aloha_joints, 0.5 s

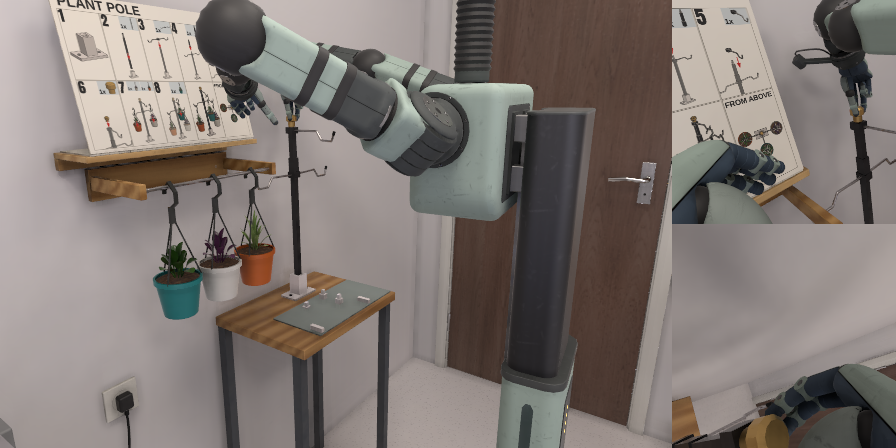R joints 118 -14 -27 27 37 -88 34, 643 -244 1264, -11 6 -99, 31 -95 -9, 23, tips 12 22 104, 21 58 105, 5 56 105, -8 35 47. L joints 136 54 61 116 21 -10 -18, 496 66 1287, -4 -70 -71, -92 30 -24, 81, tips 13 10 103, 18 -89 104, 3 -89 105, -11 -90 102. Torso joints 839. Base. Camera -215 917 1333, 51 -82 -26, -85 -52 -1
[2.379, 0.944, 1.066, 2.027, 0.375, -0.176, -0.318, 1.00, 0.013, 0.010, 0.103, 0.018, -0.089, 0.104, 0.003, -0.089, 0.105, -0.011, -0.090, 0.102, 2.063, -0.249, -0.463, 0.472, 0.645, -1.529, 0.591, 0.28, 0.012, 0.022, 0.104, 0.021, 0.058, 0.105, 0.005, 0.056, 0.105, -0.008, 0.035, 0.047, 0.839, 0.000, 0.000, 0.000]

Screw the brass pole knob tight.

[2.380, 0.945, 1.067, 2.028, 0.375, -0.176, -0.318, 1.00, 0.013, 0.010, 0.103, 0.018, -0.089, 0.104, 0.003, -0.089, 0.105, -0.011, -0.090, 0.102, 2.010, -0.238, -0.561, 0.375, 0.540, -1.654, 0.739, 0.10, 0.016, 0.040, 0.099, 0.019, 0.047, 0.103, 0.005, 0.049, 0.102, -0.008, 0.035, 0.047, 0.839, 0.000, 0.000, 0.001]
